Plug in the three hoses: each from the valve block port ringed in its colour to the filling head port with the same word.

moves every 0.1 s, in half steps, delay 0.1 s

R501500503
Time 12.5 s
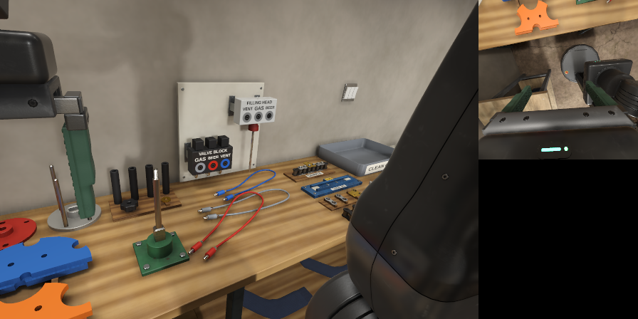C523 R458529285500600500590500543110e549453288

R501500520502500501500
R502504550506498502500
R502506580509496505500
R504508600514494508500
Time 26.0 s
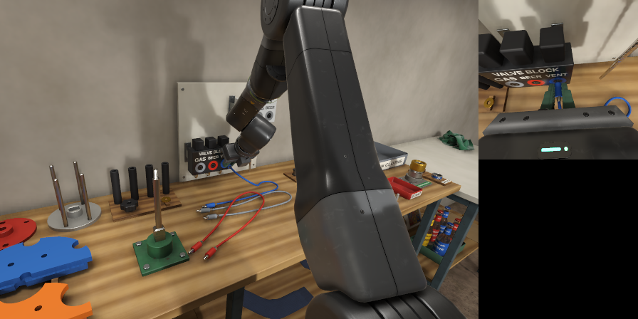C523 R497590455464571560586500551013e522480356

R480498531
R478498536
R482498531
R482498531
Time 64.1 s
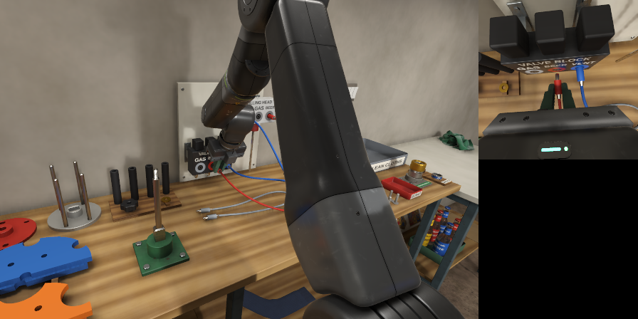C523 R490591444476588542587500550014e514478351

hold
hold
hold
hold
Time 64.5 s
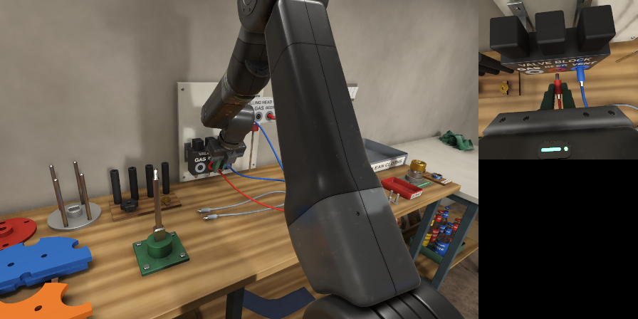C523 R490591444476588542586500550014e514478351

hold
R499498502498500499500
R497500507
R494500510
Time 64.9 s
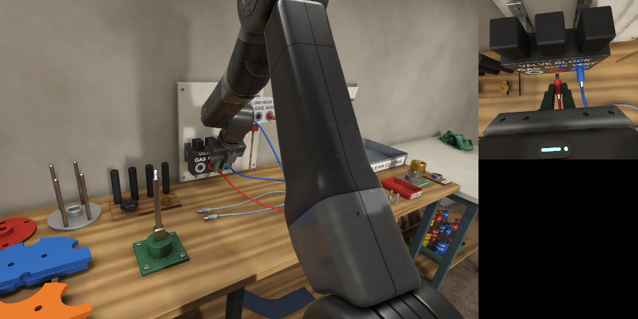C523 R490591445476588541586500550014e514478351

R494500510
R492498510
R491498512
hold
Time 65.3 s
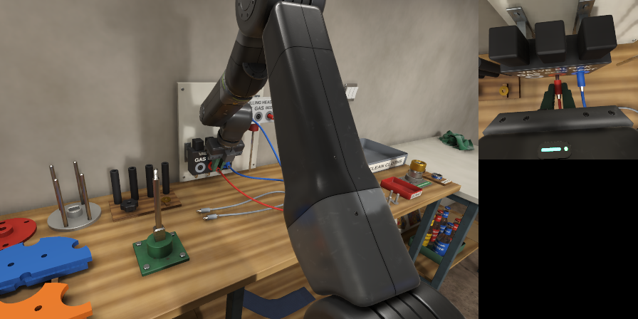C523 R488591447476588541586500550014e514480352

R496500505
hold
hold
R494500510
R488498519
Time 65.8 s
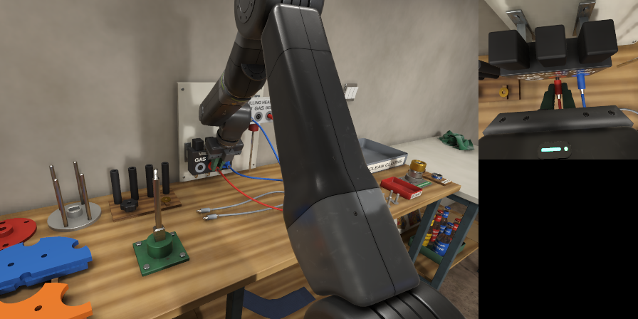C523 R488591448477588541586500550014e513480353

R484498526
R481500533
R483500528
hold
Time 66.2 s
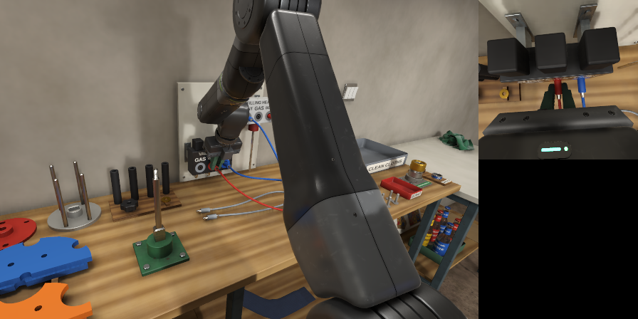C523 R487591449477590538586500550014e512482355

hold
R486498525
R489498517507500503500
R495498509
R499498502
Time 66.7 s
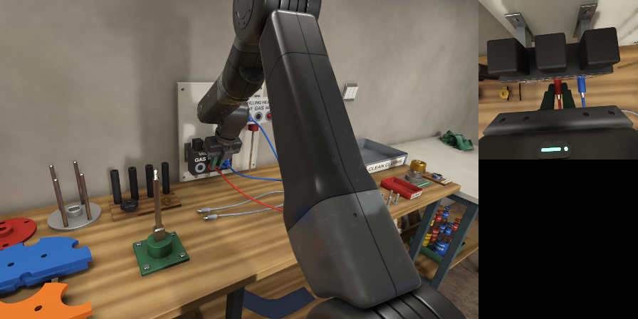C523 R487591449478590538586500550014e512482355

R501498498
R501498496
hold
hold
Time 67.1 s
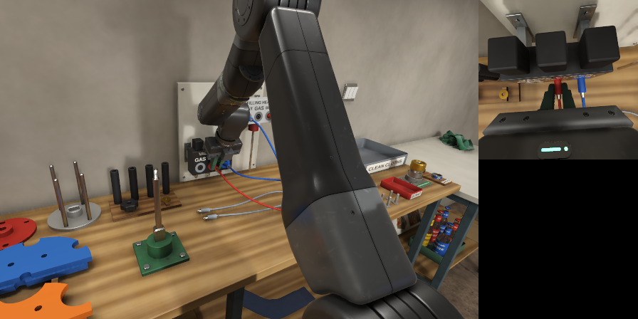C523 R487591449477589540586500550014e513481354

hold
hold
R504498495
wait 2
R501498498
hold
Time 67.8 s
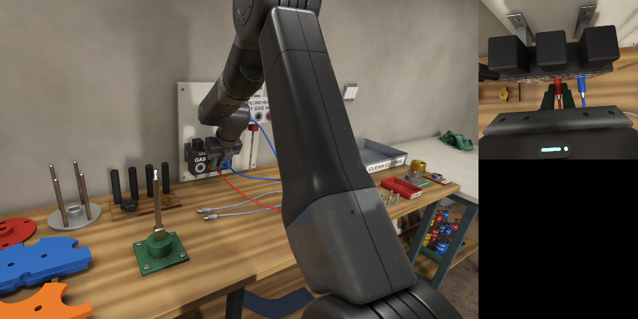C523 R487591449476588541586500551014e513481354

hold
hold
R501498498
hold
hold
hold
R501498498500500500517
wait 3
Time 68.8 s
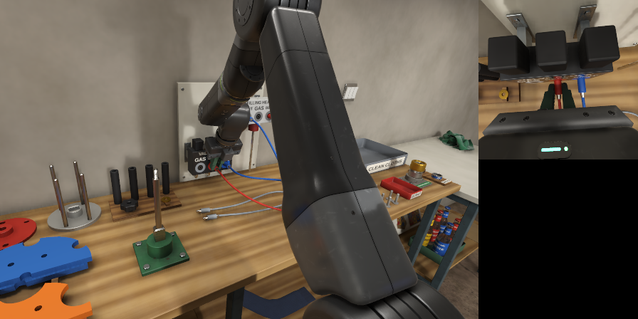C523 R487591449476588541586500551014e513481354

hold
hold
R502494494
R509474476
R515456456500498500500
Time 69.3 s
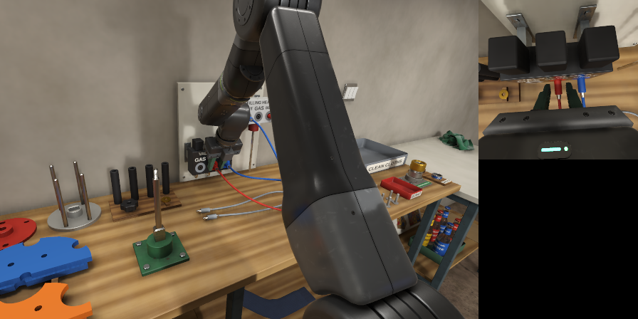C523 R487591449476588541586500551031e513481353

R509460450500486500500
R500480455499472497500
R495496464497466497500
R492500469496464499500
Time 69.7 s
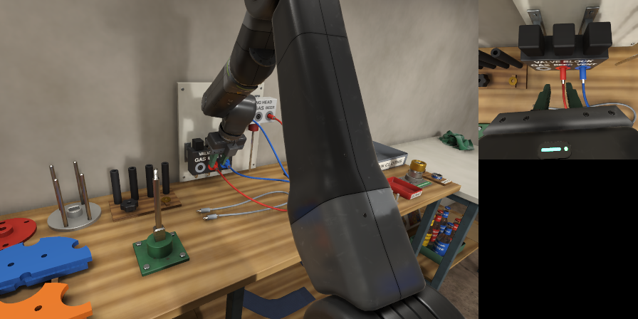C523 R489584440473588538581499559031e516474346

R494502472496462499500
R494504472497462497503
R493506474497464497500
R495506474499464497500
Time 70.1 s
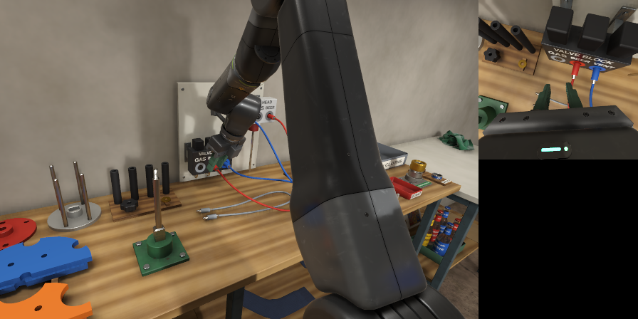C523 R487585434466590527562500579031e518473346

R494506476499464497500
R494508476499464497500
R494508476498464495500
R496510477498464495500
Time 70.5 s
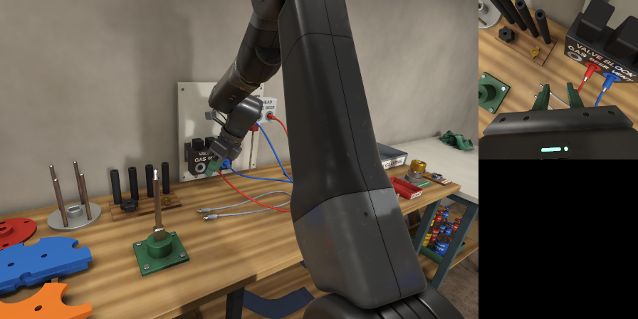C523 R486587429462591517539500592034e518474347

R494512476499464497500
R496514477499464497503
R496514477500464496500
R496514477500464496500
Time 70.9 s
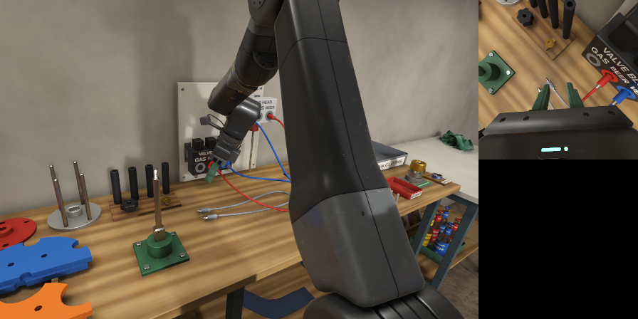C523 R485589425461592505513500599034e518476350

R496518477501464496500
R497524480501466498500
R497532480501476498500
R496538483501484498500
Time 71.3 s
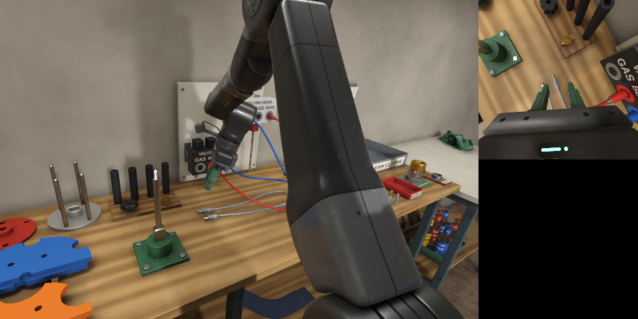C523 R484594420464593495487500599037e516479352

R499538487
R498532493
R500518496
hold
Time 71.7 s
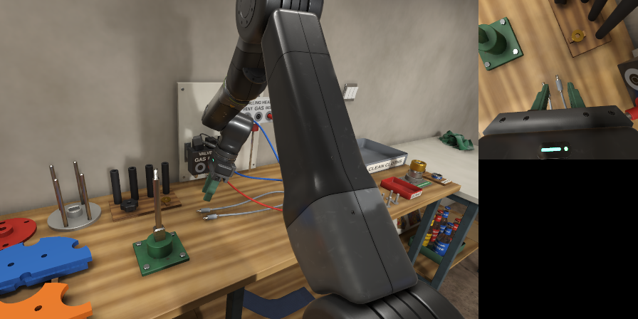C523 R483602418465593493479500598037e514482355

hold
R501498498
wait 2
R499500502
hold
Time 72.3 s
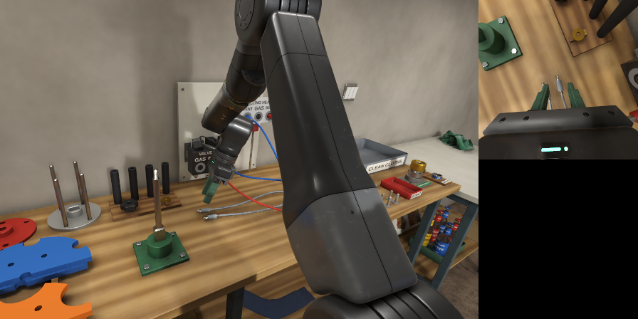C523 R483603418465593493480500598037e514482355

hold
hold
R500516500500494500494
R499534502500488500500
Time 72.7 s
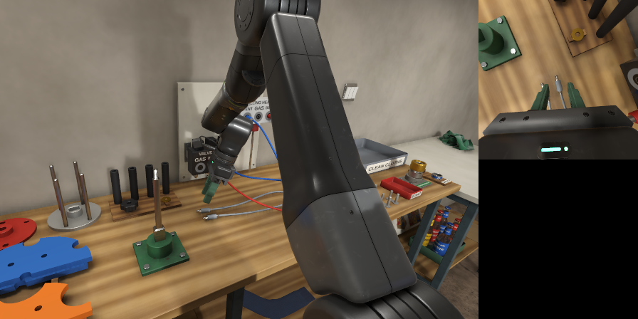C523 R483603418465593493479500598037e513483356

R499544502500488500500
R502540501500492500500
R503532499
R501524498
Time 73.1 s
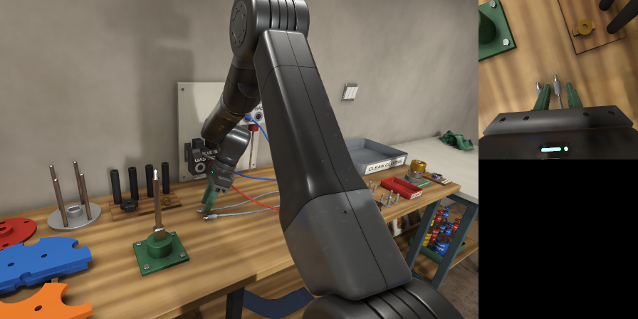C523 R483612419466593490472500596031e512488361

R501514498
hold
hold
R501496498500500500470
hold
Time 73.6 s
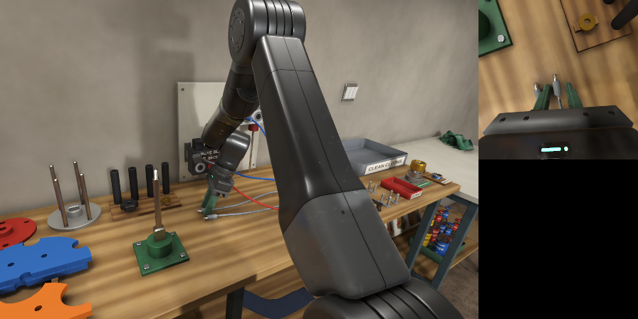C523 R483615419466593490472500596031e511490362

hold
hold
hold
hold
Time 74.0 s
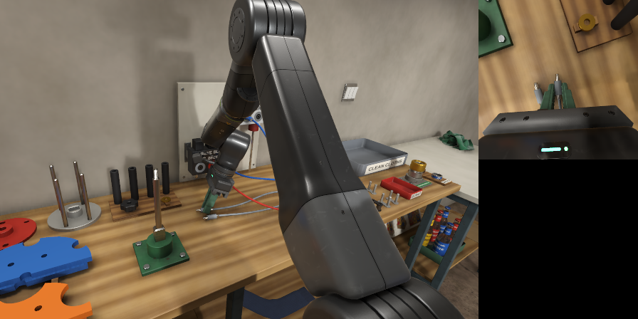C523 R483614419466593490472500596014e511490362

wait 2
R494472489
R486444480500502500500
R483436476500514500500
R484448479500526500500
